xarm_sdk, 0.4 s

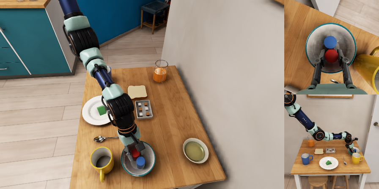R 534 249 50, 38 18 -91, 43 -90 0, 33. Camera 743 219 662, -64 13 -76, 14 99 5
arm.set_servo_cartesian([533.9, 249.4, 49.7, 179.8, -24.9, 25.6])
arm.set_gripper_position(295)

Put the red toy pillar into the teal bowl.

arm.set_servo_cartesian([533.9, 249.3, 44.4, 179.8, -25.0, 25.6])
arm.set_gripper_position(420)
